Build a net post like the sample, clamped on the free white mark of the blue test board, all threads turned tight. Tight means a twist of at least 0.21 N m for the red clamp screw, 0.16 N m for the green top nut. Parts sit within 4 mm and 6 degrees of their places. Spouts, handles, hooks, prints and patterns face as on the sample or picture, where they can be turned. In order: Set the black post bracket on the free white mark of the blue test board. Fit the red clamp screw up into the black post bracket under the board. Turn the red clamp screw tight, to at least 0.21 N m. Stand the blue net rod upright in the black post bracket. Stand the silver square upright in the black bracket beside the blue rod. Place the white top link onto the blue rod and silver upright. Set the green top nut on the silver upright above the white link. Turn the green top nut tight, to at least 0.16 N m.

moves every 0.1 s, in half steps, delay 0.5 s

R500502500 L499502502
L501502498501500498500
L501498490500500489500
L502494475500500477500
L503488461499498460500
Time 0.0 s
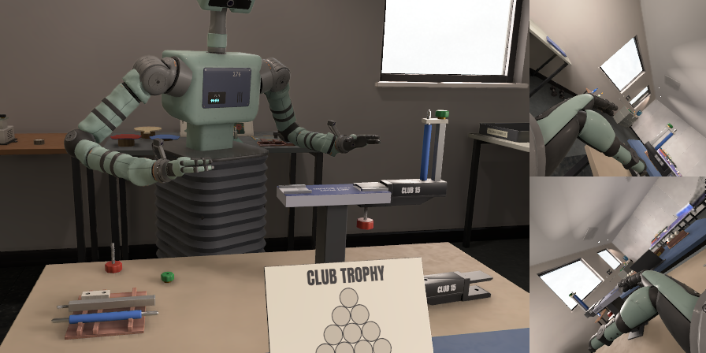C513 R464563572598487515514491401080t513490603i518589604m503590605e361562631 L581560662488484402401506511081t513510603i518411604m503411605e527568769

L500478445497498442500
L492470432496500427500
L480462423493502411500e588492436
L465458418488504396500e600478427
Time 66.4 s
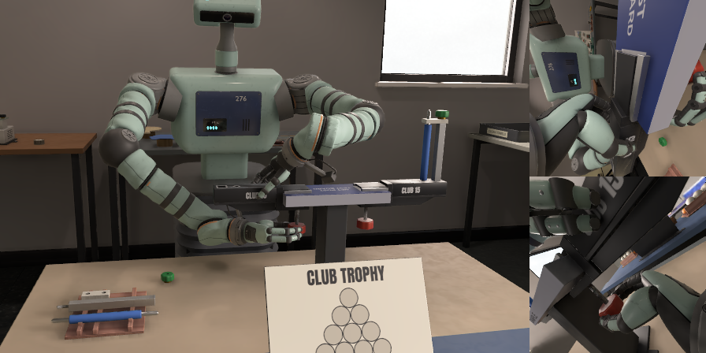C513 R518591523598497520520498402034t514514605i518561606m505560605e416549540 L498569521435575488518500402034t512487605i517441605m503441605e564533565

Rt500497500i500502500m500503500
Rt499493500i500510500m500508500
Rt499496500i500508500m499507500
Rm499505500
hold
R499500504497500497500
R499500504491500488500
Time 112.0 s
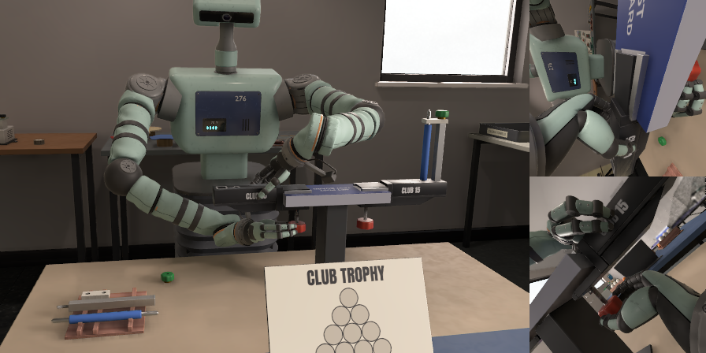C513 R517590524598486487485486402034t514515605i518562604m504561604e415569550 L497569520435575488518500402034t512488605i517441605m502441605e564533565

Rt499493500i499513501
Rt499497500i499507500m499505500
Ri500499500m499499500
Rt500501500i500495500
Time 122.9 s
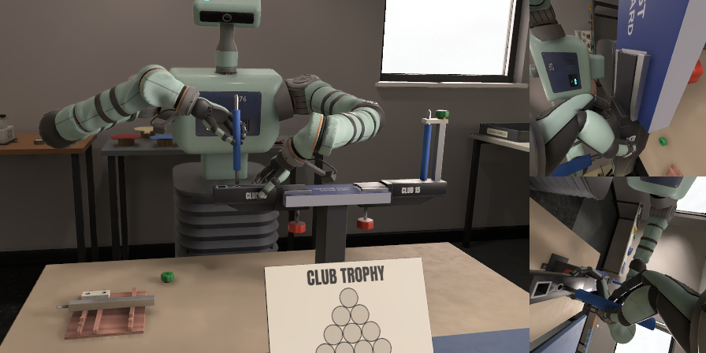C513 R485540518562559449566496575011t514526605i518549606m504549605e381540546 L497569521435575488518500402034t513488605i518441605m504441605e564533565

hold
hold
hold
hold
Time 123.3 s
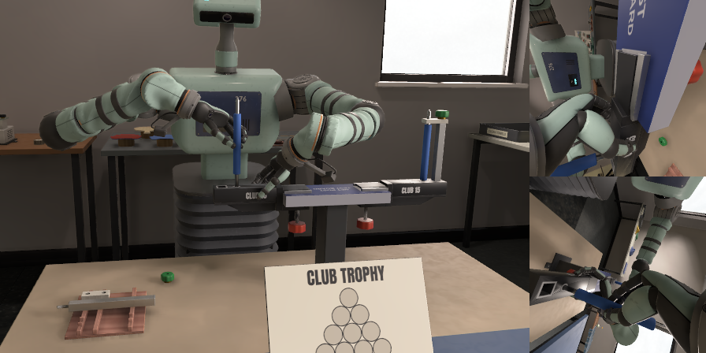C513 R485541518562559448566497575011t514526605i518549606m504550605e381541546 L497569521435575488518500402034t513488605i518441605m504441605e564533565

R503502503
hold
R501502503
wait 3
R502506505
R502512505
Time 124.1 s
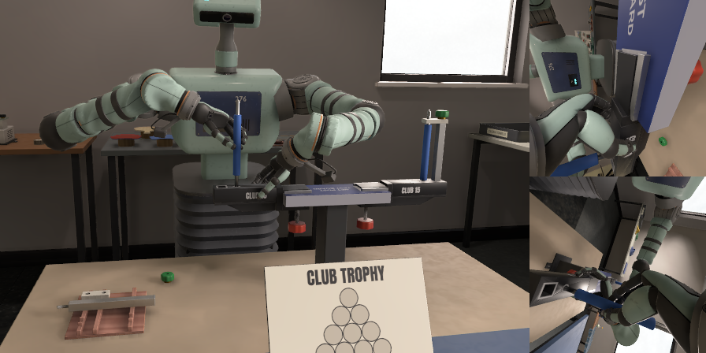C513 R485542518562559448566497575011t514526605i518549606m504550606e381541546 L497569521435575488518500402034t513488605i518441605m504441605e564533565

R501518503
R501522503
R502520505
R502518505
R501512503
R501506503
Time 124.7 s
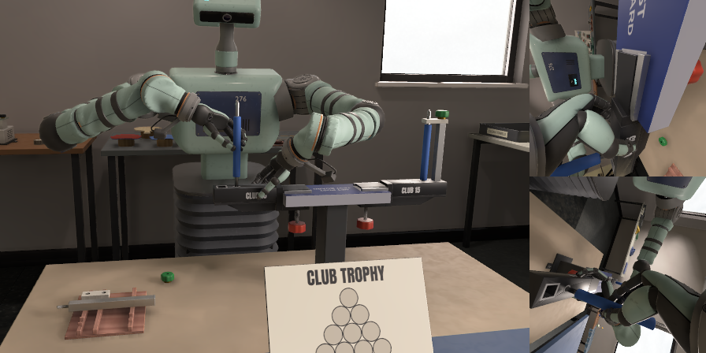C513 R485544518562559448566497575011t514526605i518549606m504550606e380542547 L497569521435575488518500402034t513488605i518441605m504441605e564533565

R501504503500500500500
R503504503
hold
R501504503500500500500
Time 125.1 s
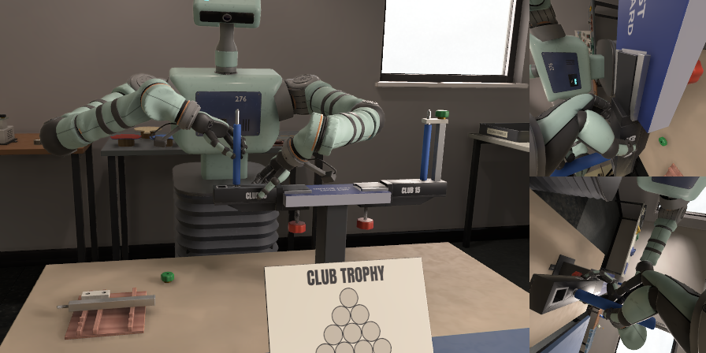C513 R485548518562559448566497575011t513526605i518549606m504550606e380545548 L497569521435575488518500402034t513488605i518441605m504441605e564533565

hold
hold
Rt502511497i499492497m500498499
R503504503500500500500t501504499i500497499m500499500
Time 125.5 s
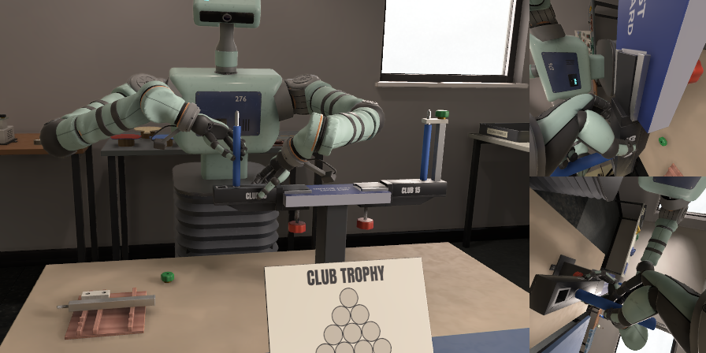C513 R485548518562559448566496575011t513526605i518549606m504550606e380545548 L497569521435575488518500402034t513488605i518441605m504441605e564533565

Rt500499500i500501500m500501500
Rt500499500i500501500m500501500
Rt500498500i500502500m500502500
Rt501498500i500502500m500503500
Rt501495500i500507500m500506500
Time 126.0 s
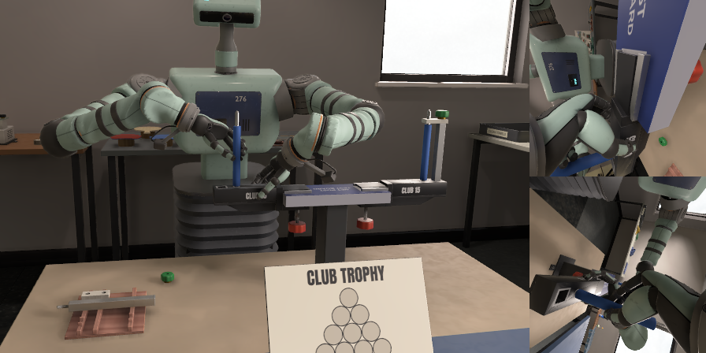C513 R485548518563558448566496575011t512526605i518550606m504550606e380546548 L497569521435575488518500402034t513488605i518441605m504441605e564533565

Rt500493499i500510499m500508499
R495500507t500496499i500507499 Lt504465489
R489500513
R478502522502502501500
R465504528506504500500t500498500i499502500m500502500
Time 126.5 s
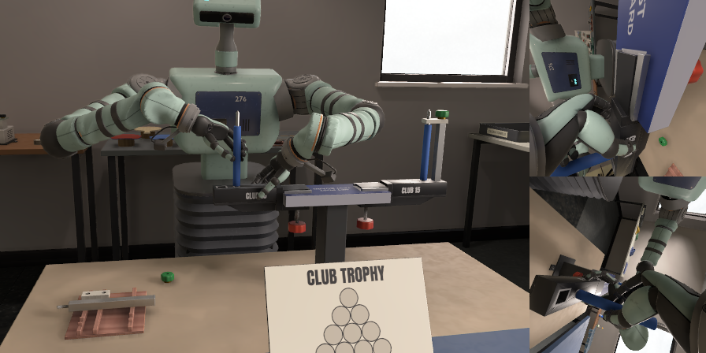C513 R485549518562559448566496575016t512523605i518552607m504552606e380546548 L497569521435575488518500402034t513488605i518441605m504441605e564533565

R454508528515512501500m500502500
R447514524523520502500
R444520514532528501500
R442524503539536499500
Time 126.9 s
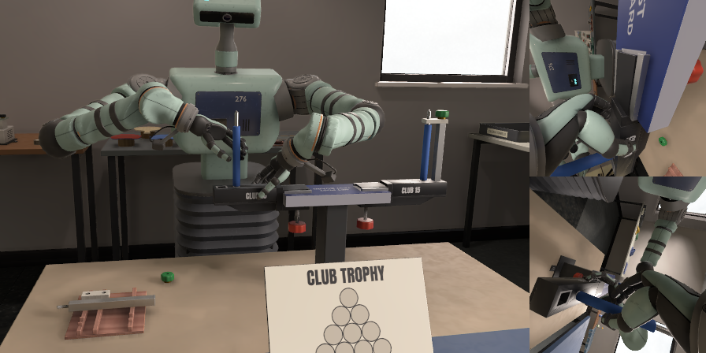C513 R483548520562559448566496575029t513518604i518560606m504560605e377545550 L497569521435575488518500402034t514488605i518441605m504441605e564533565

R443528493543540498500
R447530483543540498500
R447530475541540498500
R450532468541542498500
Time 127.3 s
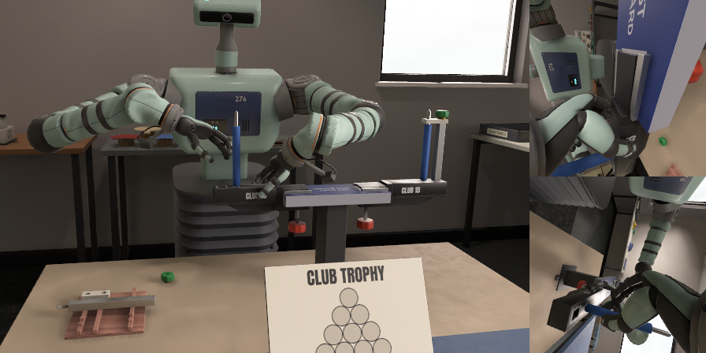C513 R471551525556566450575487565032t513517604i517562606m504562605e365543558 L497569521435575488518500402034t514488605i518441605m504441605e564533565

R450532461541544498500
R452534456539544497500
R453538452537546496500
R455540448535546496500e498482499
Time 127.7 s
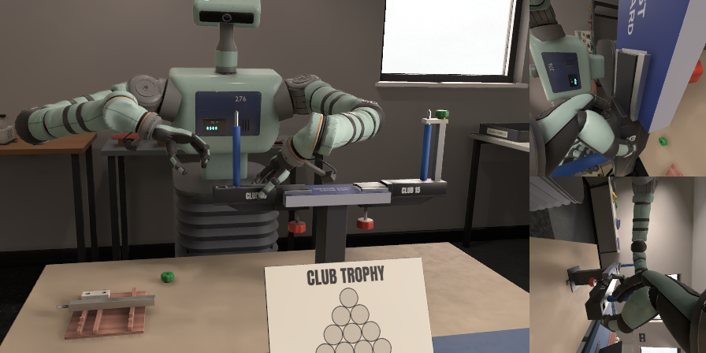C513 R458557522543580459589469533033t513517604i517562606m504562605e356539567 L497569521435575488518500402034t514488605i518441605m504441605e564533565

R455542446534546493500e501488496
R456544444534548493500e505500493
R458548445534548495500
R460554446534548495500
